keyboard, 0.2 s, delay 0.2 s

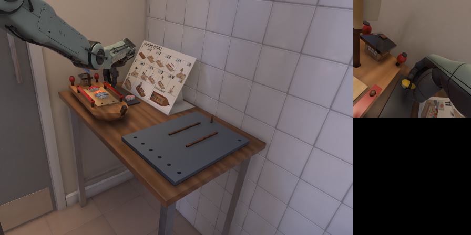R -322 491 1294, -3 100 3, -67 -4 74, 32, tips 19 31 149, 31 81 150, 8 81 150, -13 49 79. Base. Camera 1372, 5 46 89, 100 -10 0

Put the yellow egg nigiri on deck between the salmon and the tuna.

> f2
